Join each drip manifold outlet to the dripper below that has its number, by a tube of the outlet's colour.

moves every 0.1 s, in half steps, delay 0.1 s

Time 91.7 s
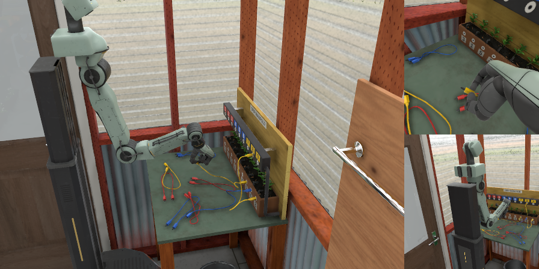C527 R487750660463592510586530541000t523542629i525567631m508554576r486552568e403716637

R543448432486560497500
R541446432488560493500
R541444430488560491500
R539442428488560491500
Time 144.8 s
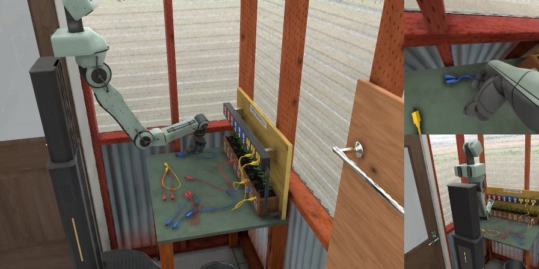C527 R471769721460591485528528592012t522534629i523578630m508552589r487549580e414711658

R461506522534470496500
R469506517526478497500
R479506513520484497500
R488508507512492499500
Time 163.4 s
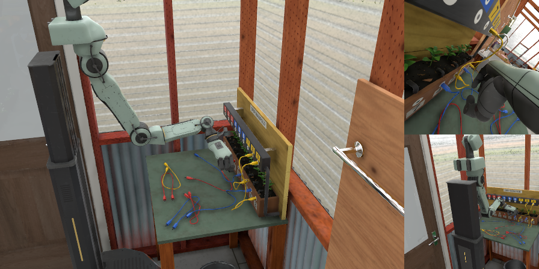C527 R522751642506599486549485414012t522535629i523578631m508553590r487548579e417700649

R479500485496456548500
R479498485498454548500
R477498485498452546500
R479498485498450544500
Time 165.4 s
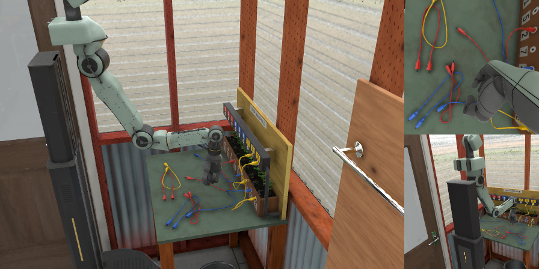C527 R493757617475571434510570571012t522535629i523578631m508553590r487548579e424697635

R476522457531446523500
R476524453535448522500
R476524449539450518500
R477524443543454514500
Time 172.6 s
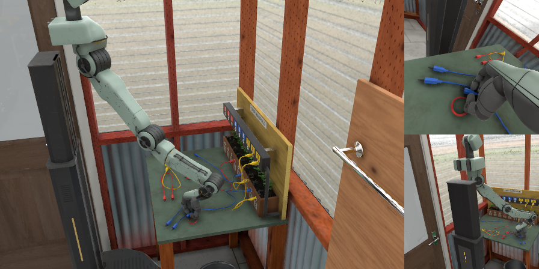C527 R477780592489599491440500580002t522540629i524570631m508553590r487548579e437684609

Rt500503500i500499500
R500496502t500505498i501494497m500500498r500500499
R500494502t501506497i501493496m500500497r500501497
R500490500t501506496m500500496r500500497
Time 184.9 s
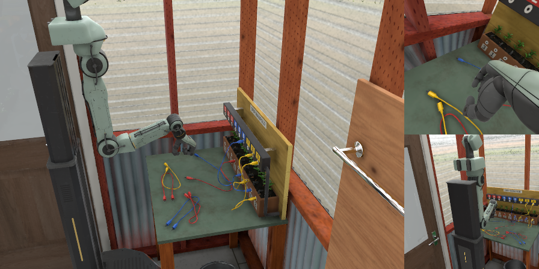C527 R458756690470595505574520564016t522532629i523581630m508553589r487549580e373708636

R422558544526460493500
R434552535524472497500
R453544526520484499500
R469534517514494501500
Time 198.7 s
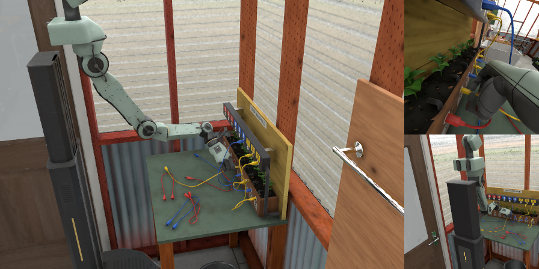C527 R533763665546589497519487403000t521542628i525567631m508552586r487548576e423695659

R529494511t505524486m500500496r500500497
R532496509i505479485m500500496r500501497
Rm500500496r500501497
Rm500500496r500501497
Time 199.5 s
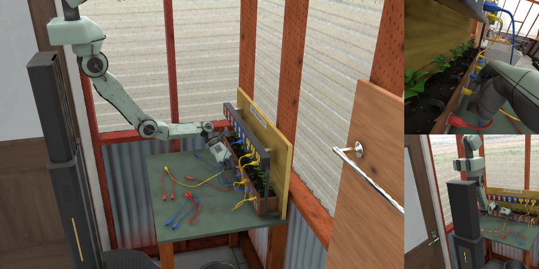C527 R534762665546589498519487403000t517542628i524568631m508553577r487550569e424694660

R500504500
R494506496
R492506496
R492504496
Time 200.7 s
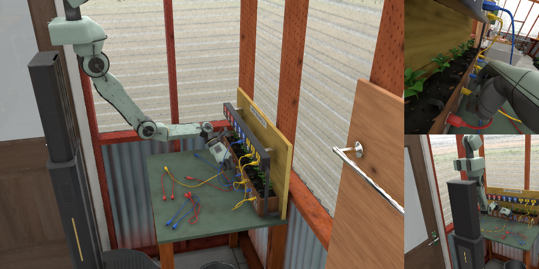C527 R533763665546589498519488403001t520541629i525568631m508554576r487551567e422695659

R496496500t500496500i500504500
R490492502t501494500i499508500m500499504r500499504
R482488501500498502500t502494500i499508500m500499508r500499506
R474482503500496508500t501497500m500498509r500499506
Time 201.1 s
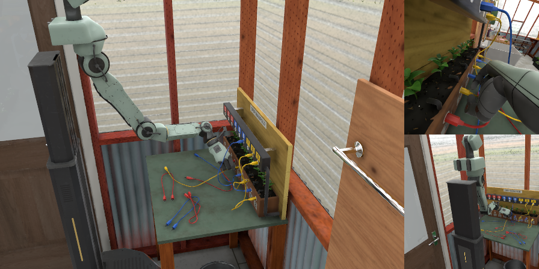C527 R532762665546589498520488403008t521536629i524574631m508553579r487550570e421696658

R451480510499490520500t501500500m500500507r500499507
R431482515496482534500i500501499m500501505r500499506
R416490508500474544500m500501503
R406496502504470550500m500500502r500500502
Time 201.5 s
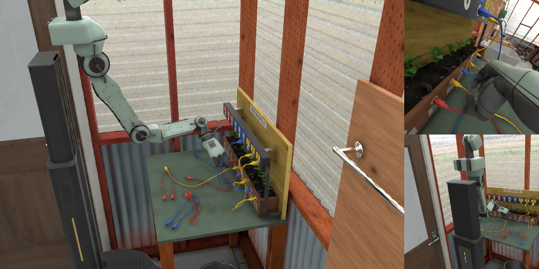C527 R516758667524597502535493406011t522535629i524578630m508553588r487548579e411701654

R404500493506464552500
R409502486510460553500
R413506484514456549500
R419506484518452545500
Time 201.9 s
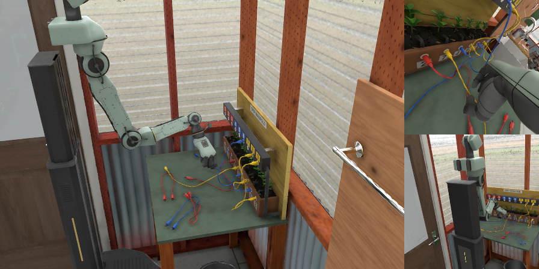C527 R494758665485598510559517421011t522535629i524578630m508552589r487548579e402705648

R423506484520448539500
R427506487524448533500
R428506489527446527500
R430504491527444521500
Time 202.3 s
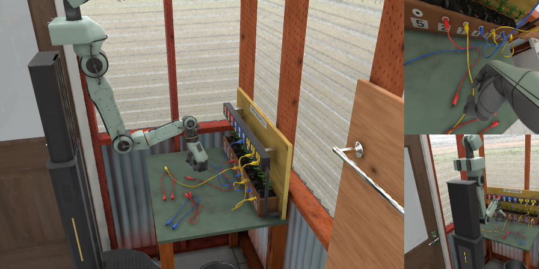C527 R476759663456589514577545455011t522535629i524578630m508552589r487548579e393707642

R430506491529444515500
R426506491531444513500
R420506488534444510500
R415504486534446504500
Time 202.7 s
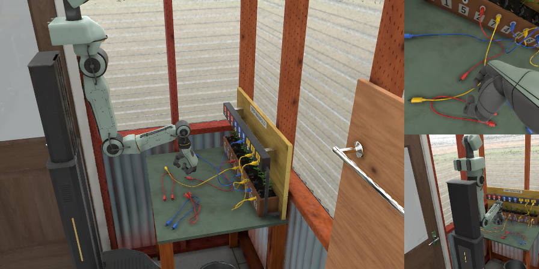C527 R458760661442581511581558504011t522535629i524578630m508552589r487548579e382708638

R413502484532454500500
R419502484530462499500
R432502489524472499500
R450502492516482501500
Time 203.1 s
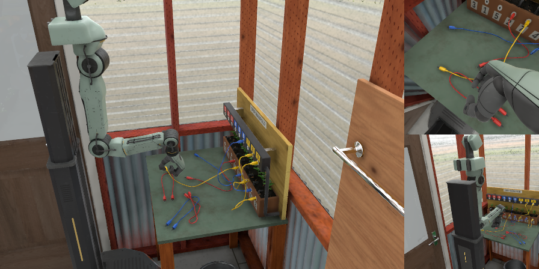C527 R442760658440579511576553537011t522535629i524578630m508552589r487548579e371708638

R470500495508490500500
R486500495
hold
R498500500
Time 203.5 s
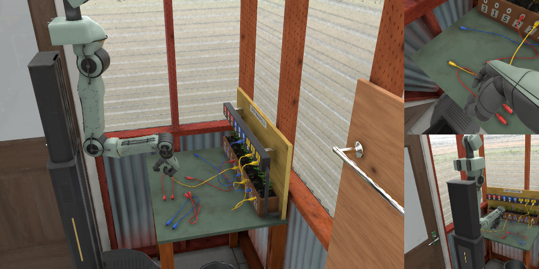C527 R436760657440579512574550545011t522535629i524578630m508552589r487548579e365707639

hold
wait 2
B492500500
R500500500502500500500 B480500500
B470500500
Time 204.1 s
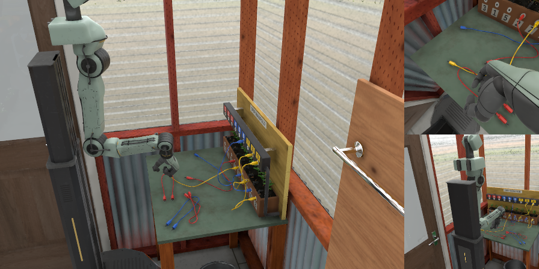C527 R435761656439578512574551545011t522535629i524578630m508552589r487548579e361707638

B468500500
B476500500
B490500501
hold
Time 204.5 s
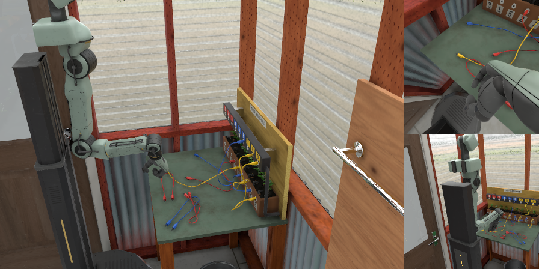C527 R421760654440579513574549545011t522535629i524578630m508552589r487548579e351707636

hold
hold
hold
hold
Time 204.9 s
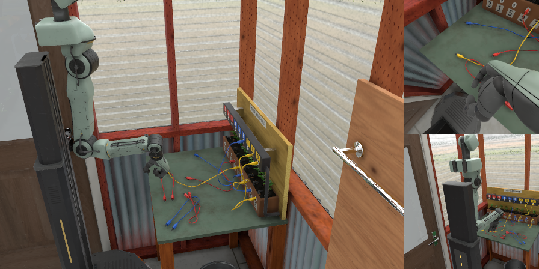C527 R424760654439578512574550545011t522535629i524578630m508552589r487548579e351707636

hold
hold
hold
hold
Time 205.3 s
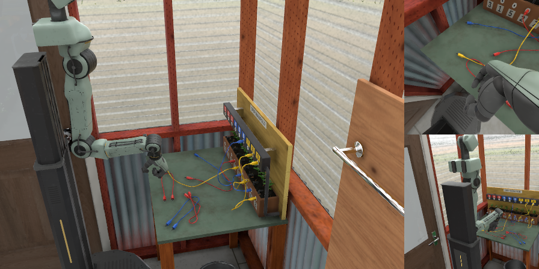C527 R423760654439579512574550545011t522535629i524578630m508552589r487548579e351707636

R503504514504496496500t500499500i499501500
R510510533508492490500
R522514551513486481500i500501500
R531516568515482473500
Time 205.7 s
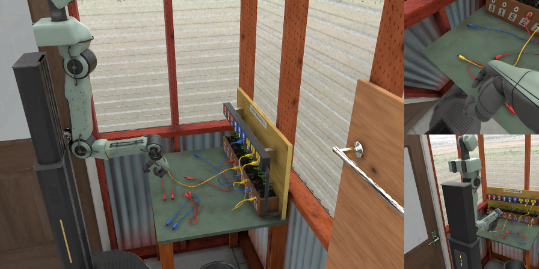C527 R424761658442580513574546549012t522534629i523579630m508552589r487548579e351707636

R534522582520484467500
R536524590524486463500
R534522586522490465500
R530518574517494471500
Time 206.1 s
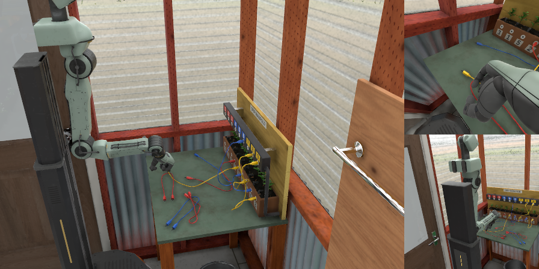C527 R433767678462590519574518565013t522534629i523579630m508552589r487548579e350707633

R523518553513496477500
R514518535507496480500
R507514518505498488500
R502508506
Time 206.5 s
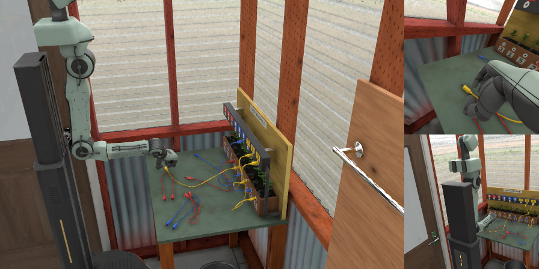C527 R438771688475594524573502569013t522534629i523579630m508552589r487548579e350707632

hold
R500502500
hold
hold
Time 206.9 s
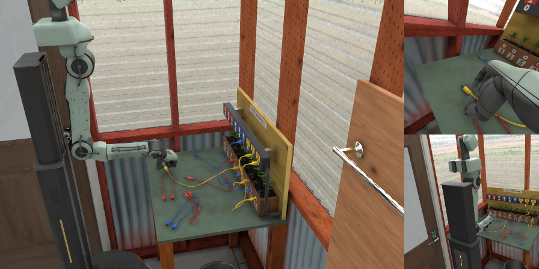C527 R438772689476594525573500569013t522534629i523579630m508552589r487548579e350707632

hold
R504506508
R507514518
R509520522500498498500
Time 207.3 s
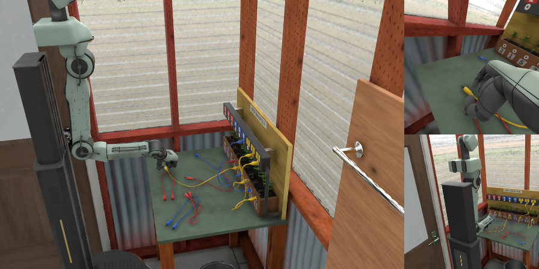C527 R439774691476594525573500569013t522534629i523579630m508552589r487548579e352707632

R507524518
R506526510500498500500
R502524506
R500518502
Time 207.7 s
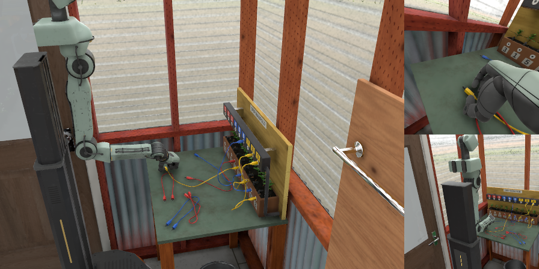C527 R440779693476594525572500570013t522534629i523579630m508552589r487548579e354707632

R500512500
R500506500
hold
hold
R500498500t500503500i500497500
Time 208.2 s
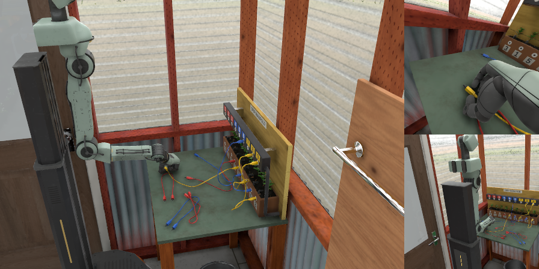C527 R440781694476594525572500570013t522534628i523579630m508552589r487548579e355707632

R500496500t500505500i500495500
R500496500
Ri501495500
R500498500i501495500
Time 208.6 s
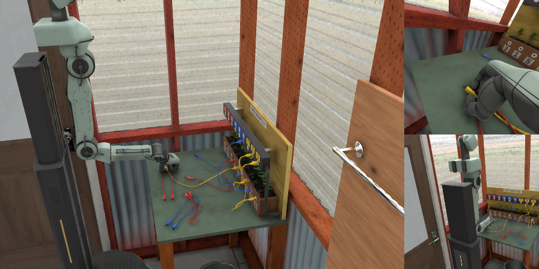C527 R440780694476594525572500570005t522539628i524574630m508552589r487548579e355707632

R500498500t500501500i501495500
R500498500t500502500i500495500
Rt500503500i500495500
Rt500504500i500495500
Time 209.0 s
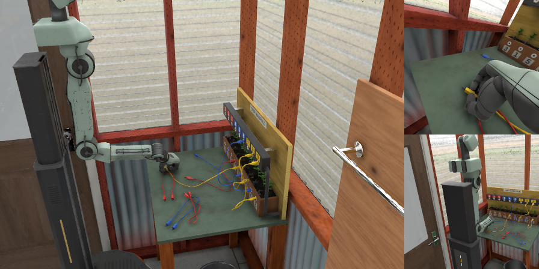C527 R440780694476594525572500570001t522541629i524568631m508552589r487548579e355707632

R500498500t501503498i501496498
R500496500t502512493i503489492m500500497r500500497
R500496500t503520488i504482487m500500496r500500496
R500490500t503522487i504480486m500500496
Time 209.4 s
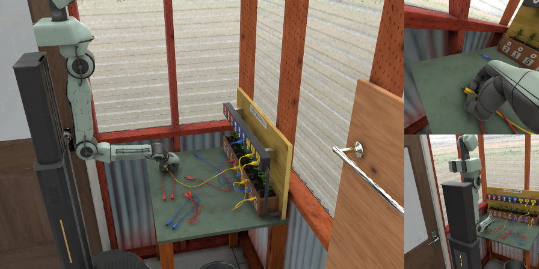C527 R440779694476594525572500570000t523541628i526567630m508552587r487548578e355707632

R500484500t503524487i503479486m500500496r500500497
R500480500m500500496r500500497
R500480500m500500496r500500497
R500486500i504478484m500500496r500501497
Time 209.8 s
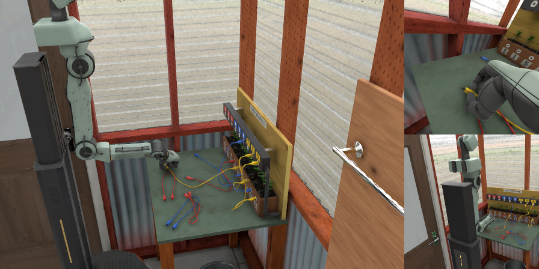C527 R440775694476594525572500570000t522542629i525567631m508552581r487548573e354707632

R500492500m500500496r500501497
hold
Ri504478484m500501497r500501497
hold
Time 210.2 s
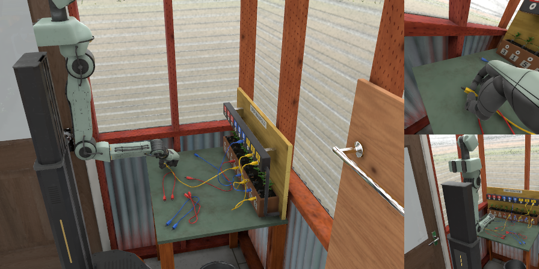C527 R440774694476594525572500570000t522543629i525567631m508553577r487550570e354707632

hold
R504482502498504504500r500502499
R504464502498510508500
R500446494495516512500
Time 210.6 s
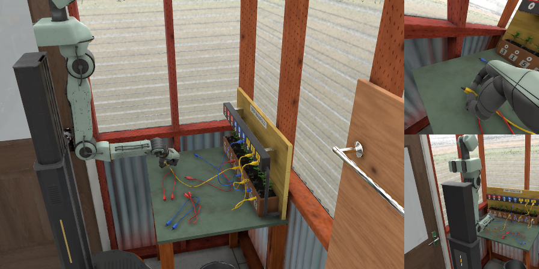C527 R441770694474593525574503567000t522543629i525567631m508553576r487552567e354707632

R495434482493522516500
R484428459489530523500
R477430433485536529500
R484440413483540527500
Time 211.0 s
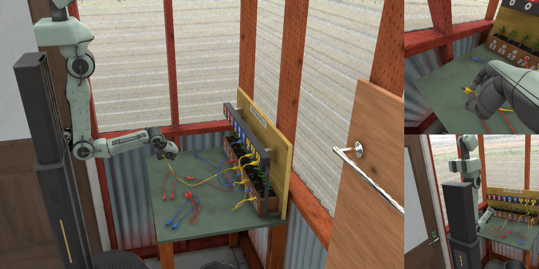C527 R437755685465590524585520548000t522543629i525567631m508553576r487552567e350707631

R499452404481542521500
R515464399483544515500
R529474397486544507500
R537480398486542501500
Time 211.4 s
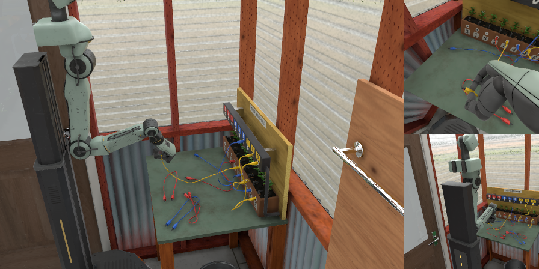C527 R440746663464589527593533515000t522543629i525567631m508553576r487552567e349707634

R541482398486542497500
R545480400486540497500
R549474404488540499500
R558466413490538500500
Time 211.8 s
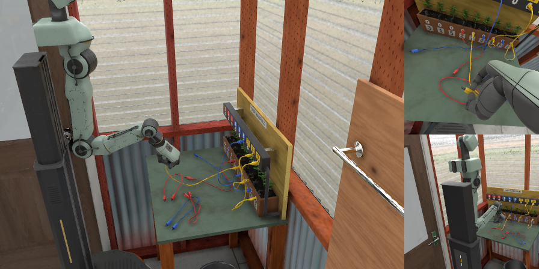C527 R450741642474592530593532482000t522543629i525567631m508553576r487552567e355707636

R566458423490536498500
R573448435490536496500
R577442446492536494500
R580440454494536492500
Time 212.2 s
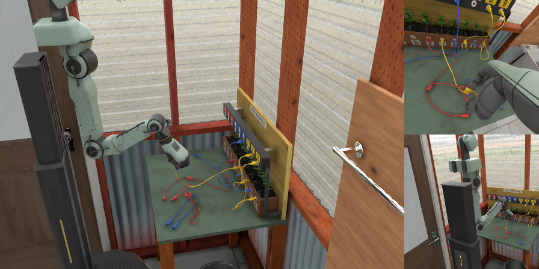C527 R466730627486594531585528455000t522543629i525567631m508553576r487552567e371708634

R582440460494536492500
R586442468494536492500
R589448478496536492500
R596462497498538492500
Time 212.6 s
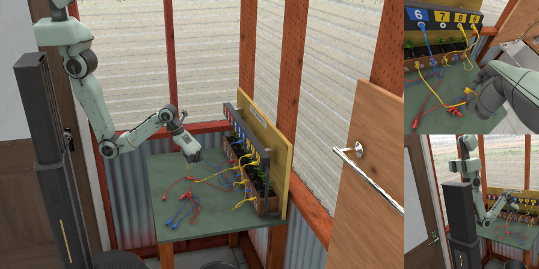C527 R483719620498595530573522435000t522543629i525567631m508553576r487552567e385706631

R601478513498538492500
R601490527496538492500
R600498535496538492500
R600502537496538490500
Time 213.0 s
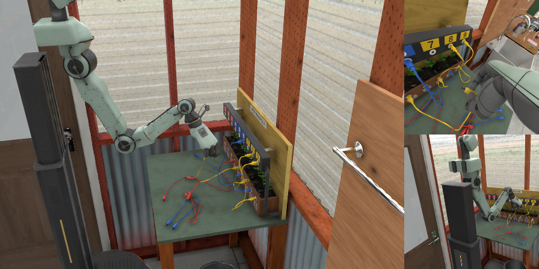C527 R509715624513595527548518414000t522543629i525567631m508553576r487552567e408698634

R600504535497538488500
R591502526497534488500
R577500516494528490500
R558498509496522492500
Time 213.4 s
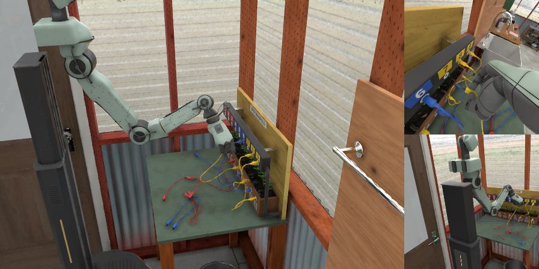C527 R530715630526595519526512404000t522543629i525567631m508553576r487552567e422690640

R542498504498516494500
R524500499498508496500
R512500501498504498500
hold
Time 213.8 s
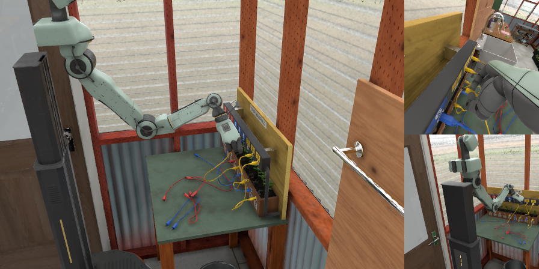C527 R536715630530594515518510402000t522543629i525567631m508553576r487552567e427686642

hold
R500500500
hold
hold
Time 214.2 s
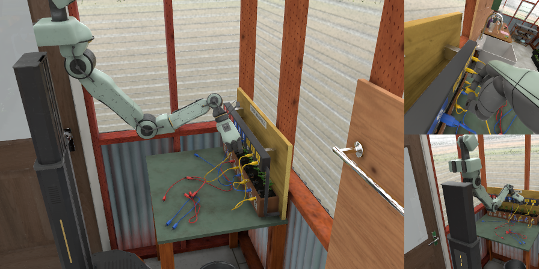C527 R536715630531594515518510402000t522543629i525567631m508553576r487552567e428686642

R506502502
R510504506
R512502507
R512500505
